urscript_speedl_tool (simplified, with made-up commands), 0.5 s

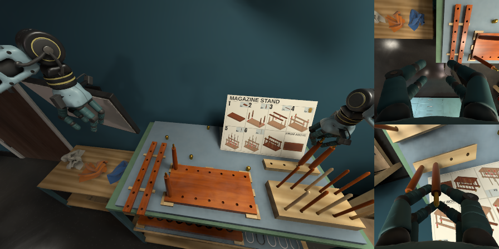R 537 423 385, 8 98 19, -92 0 39, 11, tips 19 -14 130, 19 13 131, -19 6 128, -19 -4 127. L -318 293 339, 0 100 0, 99 0 -13, 39, tips 19 27 131, 19 -27 131, -19 -27 131, -19 27 131. Base. Head 7 41. Camera 1419, 0 66 75, 100 0 0

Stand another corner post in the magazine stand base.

right: speedl(in_tool([0.070, 0.151, -0.073, -0.09, 0.00, -0.36]), a=5)
right: rq_move(255)
right: set_thumb([0.000, 0.000, 0.000])
right: set_index([0.000, 0.000, 0.000])
right: set_middle([0.000, 0.000, 0.000])
right: set_ring([0.000, 0.000, 0.000])
left: speedl(in_tool([0.000, 0.000, 0.000, 0.00, 0.00, 0.00]), a=5)
left: rq_move(165)
left: set_thumb([0.000, 0.000, 0.000])
left: set_index([0.000, 0.000, 0.000])
left: set_middle([0.000, 0.000, 0.000])
left: set_ring([0.000, 0.000, 0.000])
set_base([0.000, 0.000, 0.000])
set_head([0.00, 0.00])
